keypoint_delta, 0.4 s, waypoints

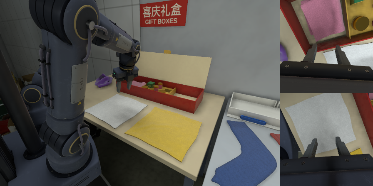R -89 285 648, -20 93 29, 81 -1 59, 49. L -91 303 915, 0 100 0, 56 0 -83, 48. Base. Camera 433, -1 44 90, 100 3 0

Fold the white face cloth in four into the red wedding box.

R514521492524510455512511469 L444502450471499488531499511 B500500500
